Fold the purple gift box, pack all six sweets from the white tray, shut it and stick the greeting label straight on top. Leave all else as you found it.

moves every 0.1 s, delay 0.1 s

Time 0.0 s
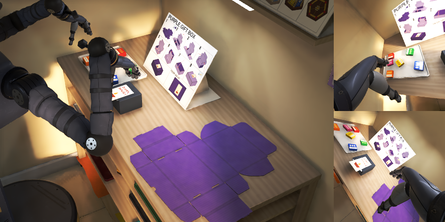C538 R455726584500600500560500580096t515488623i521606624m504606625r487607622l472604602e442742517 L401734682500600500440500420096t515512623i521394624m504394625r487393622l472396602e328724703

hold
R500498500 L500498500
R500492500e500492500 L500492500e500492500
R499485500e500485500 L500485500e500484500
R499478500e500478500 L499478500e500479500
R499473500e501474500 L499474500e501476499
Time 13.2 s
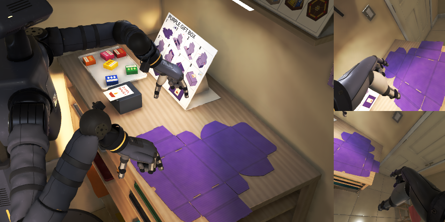C538 R483710453500600500596500527062t515494625i516599626m506544574r490540566l479539560e417716405 L503722553500600501400500502060t515505625i515402625m506456574r490460566l479461560e455699627

R517541528501494498500t500509501i500492501m500500499l500501499 L510554495499518500500t500496500i500505500m501500500r500500501l501500500
R516542529501494499500t499500500i499499500m500499500l500501500 L510554496500518500500t500493498i500508494m500500501r500500501
R515542529501494498500t499503500i499496500m500500501 L510554496499518500500t500497494i500499497m500500501
R514542530501494498500t500501499m500500501 L510554496499518499500t500493490i500503492e491524503
R512541531501494498500t500504499i500497499 L510554497499517499500t500495491i500505490e492521501
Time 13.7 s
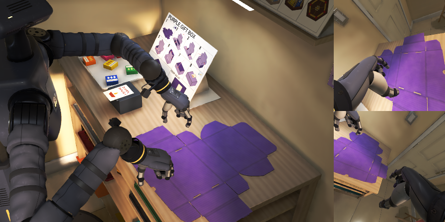C538 R492733468502600501593498537054t515499625i515593626m506543574r490540566l478539560e417717405 L508751550499600500406499534046t515495624i515413623m506456575r490460567l479461560e451715630

R509538528500495498500t501506496i500497496e515480499 L509549497500516499500t500493489i500508487r500500499
R507534525501496498500t500504496i500496494e515506506 L508544497500514500500t500495491i500504492
R506532524501496499500t500505493i500496492e514533513 L508542497499513500500t501494492i501504494
R506535528501495499500t500503494i500496492 L507546497499511499500t500496498i501504499m500500499
R505539532501494498500t500505492i500496493 L505549497500508499500t500488498i501511497m500500497r500500498l500500498
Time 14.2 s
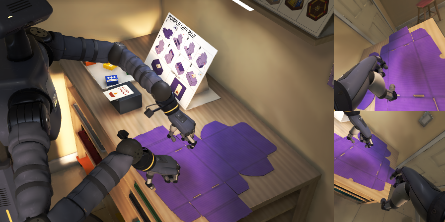C538 R496752482504600502589496546042t515507620i515586620m506544575r490540566l478540560e424717407 L513776548499600500419499559032t516485609i516421609m506456574r490460566l479461560e448724629

R503541534501494498500t500505491i500495492 L502539499500504500500t500498499i500502499m500500499r500499500l499500500
R501542533500494499500t500505492i501495493 L500525500t500501498i500498499m500500501r500500501
R499544530500495499500t501505494i501496495 L500515500t500505499r500500501l500500501
R496544525501496499500t500503500i500498500m500500499 L500512500
R492538516t500510498i501491497m500500497r500500498l501500498 L500510501
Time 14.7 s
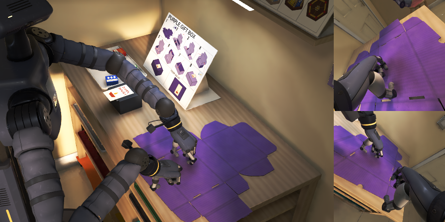C538 R498775499505600503584494555031t516515608i516578608m506544575r490540566l478540560e428739420 L514794547499600500424500565027t516482606i516424607m506456574r490460566l478461559e446732624

R490529508t500503499i501497499m500500499r500500501l501500500 L499510501
R493517502t501508497i502491497m500500498r500500498l501500498
Rt500496499i499505501m500500502r500500501l500500501
Rt500496500r500500501 Li500500501
hold
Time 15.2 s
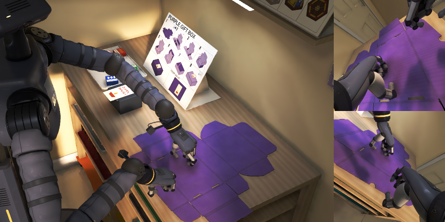C538 R494787504506600504582493556019t516523606i517570606m506544572r490540565l479540558e424746424 L514795547500600500424500565027t516482606i516423607m506456574r490460566l479461560e446733624

Li500500502
Lt501501501
R503500500 Lt501502501
R504501500 L499511501
hold
L499511501i499499502
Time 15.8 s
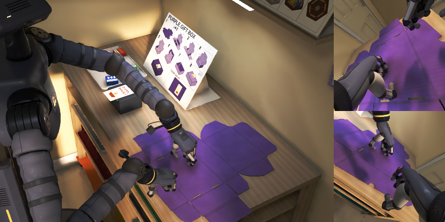C538 R495787504506600504582493556028t516518607i516577607m506544574r490540566l479540560e425746424 L514795547500600500424501565028t516483607i516424607m506456574r490460566l479461560e446733624

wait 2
L499513501
L499515501
Li499498501
Li499497501
hold
Li499497502
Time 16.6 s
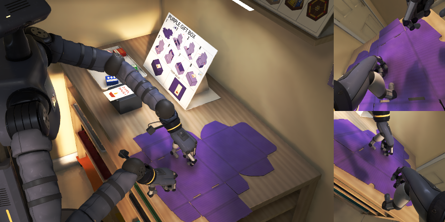C538 R495787504506600504582493556028t516518607i516577607m506544574r490540566l479540560e425746424 L514795547500600500424500565028t516483607i516424607m506456574r490460566l479461560e446733623

R502503500 L499515501t501501500
R503514500
R505524501 Li499497502
R504523501
R504514501
R504507501 Li499496502
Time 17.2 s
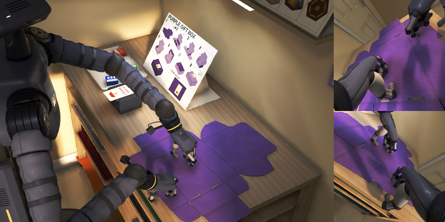C538 R496795504506600504582493556028t516518607i516577607m506544574r490540566l479540560e423748426 L514795547501600500424501565028t516483606i516424607m506456574r490460566l479461560e446733623

R505503502
R507501503
R508502504500500500500
R508502504
R506501503500500499500 Lt501501501
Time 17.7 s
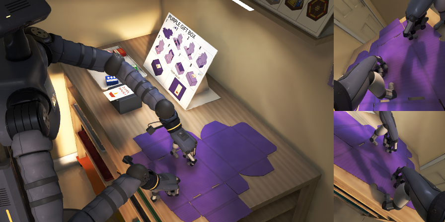C538 R498795506506600504582493556028t516517607i516577607m506544574r490540566l479540560e424750427 L514795547501600500424501565027t516482606i516424607m506456574r490460566l479461560e446733623

R505499502504500494500
R504497501509500488500t500502499
R503495500511500485500t500503499 Li499496503
R502494500512500484500
R502493500512500484500t500504498 L499515500500501501500
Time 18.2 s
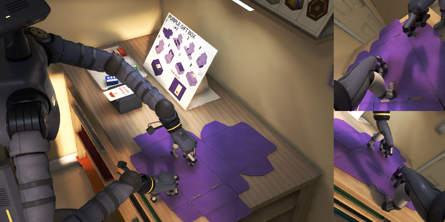C538 R498793506523596515579473554030t516515608i516577607m506544574r490540566l479540560e418750425 L514795547501600500424501565027t516482606i516424607m506456574r490460566l479461560e446733623

R501492500511500485500
R502493501507500490500t501504497
R503494502t501504498 Li499496502
R505491502 Lt501502500
R505487503
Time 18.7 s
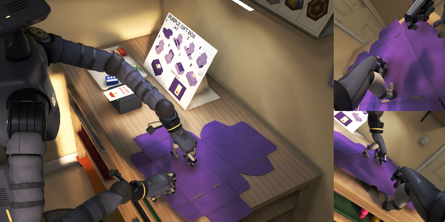C538 R498789506538589526573453550027t516518606i516577607m506544574r490540566l479540560e406751425 L515795547501600499424501565028t516482606i516424608m506456574r490460566l479461560e446733624

R506486503t500499500
R506486502t500498501
R508486503500500500500 Lt501502501
R510487505 L498515501
R511490506t500499500
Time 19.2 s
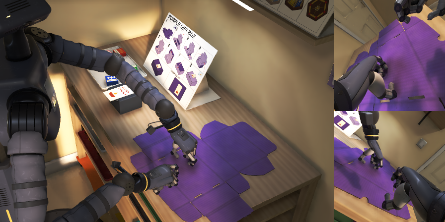C538 R501781508539588527573453550027t516518606i516577607m506544574r490540566l479540560e409750424 L515795547501600499424501565027t516482606i516424607m506456574r490460566l479461560e446733624

R511494506
R512497507 Lt501503501
R513499508
R514499508
R515500509
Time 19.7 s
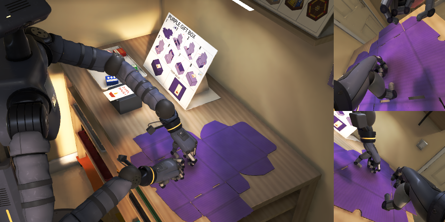C538 R506778511539588526573453550028t516518606i516577607m506544574r490540566l479540560e416752427 L515795547501600499424501565028t516482606i516424607m506456574r490460566l479461560e446733624

R518500511
R521500513
R523502514 Li499495503
R524504515
R523508514
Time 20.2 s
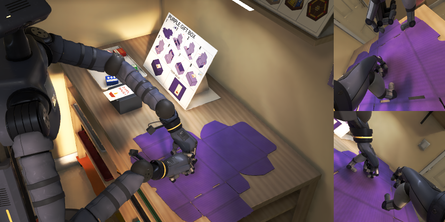C538 R516778518539588526573453550028t516518606i516577607m506544574r490540566l479540560e425755434 L515795547501600499424501565028t516483606i516424607m506456574r490460566l479461560e446733624

R520511513
R513509508
Lt500503501
hold
R502501499
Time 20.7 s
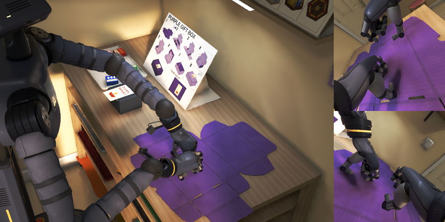C538 R522781522539588526573453550028t516518606i516577607m506544574r490540566l479540560e431757440 L515795547501600499424501565028t516483606i516424608m506456574r490460566l479461560e446733624

hold
Li499495502
R503502500 Lt501503501
R503503500
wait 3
R495504495498500503500 Li499495502
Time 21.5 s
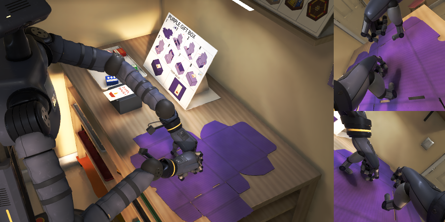C538 R522781522539588526573453550028t516518606i516577607m506544574r490540566l479540560e431757440 L515795547501600499424501565028t516483606i516424608m506456574r490460566l479461560e446733624

R488506489496500506500
R479509483493500510500
R473510478491499512500
R470511477491499513500
R470512476491499514500
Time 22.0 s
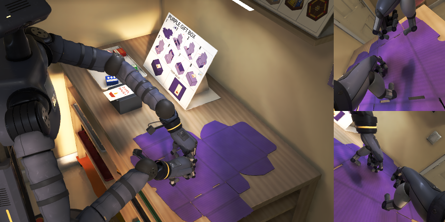C538 R513784515528594518578467554028t516518606i516577607m506544574r490540566l479540560e428753433 L515795547501600499424501565028t516483606i516423608m506456574r490460566l479461560e446733624

R470512476491499515500
R473513478491500514500
R483518487494500509500
R495521496
R502519500
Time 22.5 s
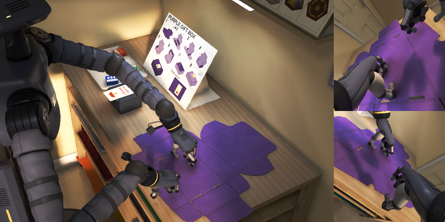C538 R497790504506600504582492557028t516518606i516577607m506544574r490540566l479540560e426746424 L515795547501600499424501565028t516483606i516423608m506456574r490460566l479461560e446733624

R504513501
R504507501
R505503502
R507504503
R509504504 Lt502503501
